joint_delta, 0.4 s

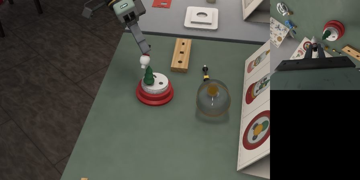R joints -95 75 -79 97 38 47 -1, 519 317 161, 55 -44 -71, -17 77 -61, 18. Torso joints 509. Camera 643 -350 633, -17 72 -67, 98 20 -2

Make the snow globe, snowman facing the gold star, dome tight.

R574343649604723225427483
